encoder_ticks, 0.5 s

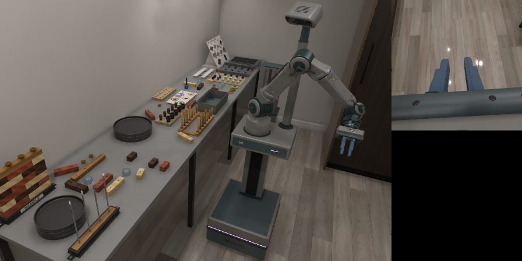R joints -53 29 34 109 -73 69 -55, 308 464 236, 74 -1 -67, 2 -100 3, 22. Torso joints 520. Base. Camera 1639 270 980, -80 -34 -50, -41 91 3
1447,2372,2439,3288,1221,2832,1418,22,520,0,0,2048

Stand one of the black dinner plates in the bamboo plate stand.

1549,2318,2429,3413,1053,2817,1362,22,521,0,0,2048
